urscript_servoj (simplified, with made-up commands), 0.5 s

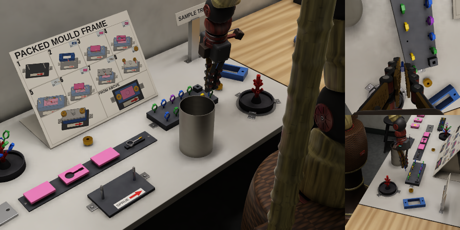R joints 6 15 42 88 -3 25 -96, 617 -67 911, 17 -4 -99, 99 5 17, 7. Torso joints 266. Camera -471 653 1739, 71 -38 -59, -48 -88 -1
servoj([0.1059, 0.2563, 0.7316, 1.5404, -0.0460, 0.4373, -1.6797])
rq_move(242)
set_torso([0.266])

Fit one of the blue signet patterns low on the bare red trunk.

servoj([0.1831, -0.0643, 1.0730, 1.5885, -0.5434, 0.1614, -1.0069])
rq_move(254)
